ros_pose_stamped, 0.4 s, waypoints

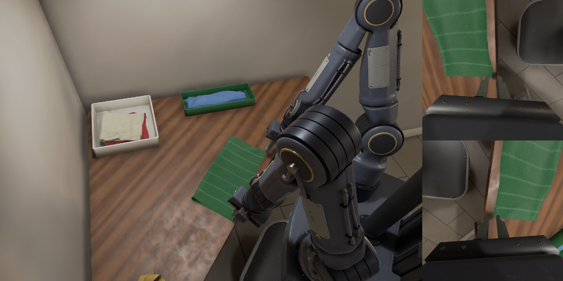R 325 -157 39, 25 7 -97, 93 24 26, 17. L 315 128 39, 26 -4 -97, -96 14 -26, 17. Base. Camera 225 520 889, 28 -55 -78, -87 -50 4
right_pose: {position: {x: 0.3250, y: -0.1566, z: 0.0392}, orientation: {x: 0.607, y: 0.784, z: 0.104, w: 0.080}}
right_gripper: {position: 0.0168}
left_pose: {position: {x: 0.3150, y: 0.1276, z: 0.0393}, orientation: {x: -0.649, y: 0.749, z: -0.100, w: 0.087}}
left_gripper: {position: 0.0167}
base: {forward: 0.0000, left: 0.0000, turn_left: 0.000}

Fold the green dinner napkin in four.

right_pose: {position: {x: 0.3239, y: -0.1565, z: 0.0513}, orientation: {x: 0.609, y: 0.783, z: 0.100, w: 0.081}}
left_pose: {position: {x: 0.3136, y: 0.1272, z: 0.0510}, orientation: {x: -0.649, y: 0.749, z: -0.100, w: 0.086}}
base: {forward: -0.0003, left: 0.0000, turn_left: 0.000}
